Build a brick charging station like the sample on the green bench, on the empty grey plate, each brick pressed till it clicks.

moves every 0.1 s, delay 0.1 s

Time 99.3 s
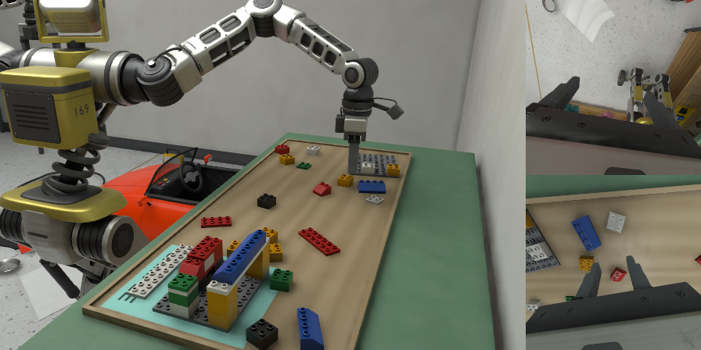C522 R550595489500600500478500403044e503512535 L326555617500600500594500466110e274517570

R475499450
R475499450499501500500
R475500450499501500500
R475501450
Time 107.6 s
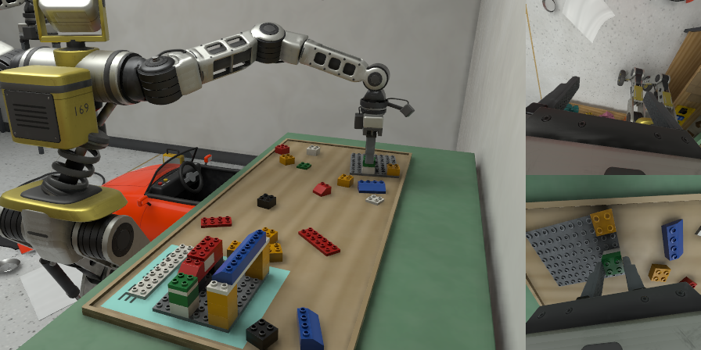C522 R571604530500600500480500402044e503530549 L325555617500600500594500466110e274517570

hold
R499497499
R498484495500502500500
R495472488500505499500
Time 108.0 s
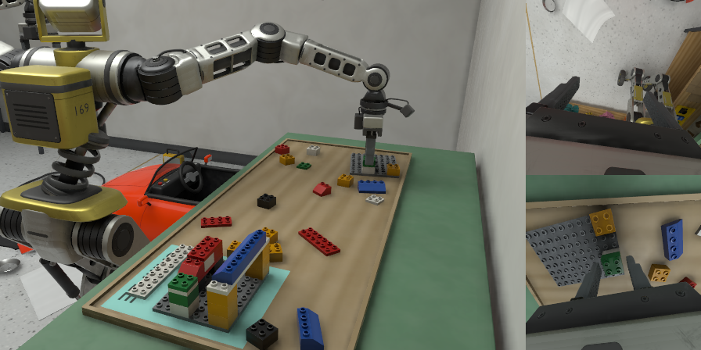C522 R570603530500600500480500402044e503530549 L326555617500600500594500466110e274517570

R488472472499511497500
R482481456498517496500
R479488448498520495500
R479492446497520494500
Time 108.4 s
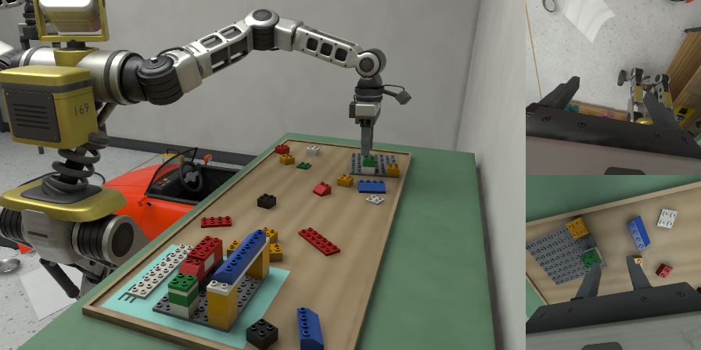C522 R563593513506600498458500409044e499520549 L326555617500600500594500466110e274517570

R478494446497521495500
R478496446497521495500
R478498445496521496500
R478498446495521496500
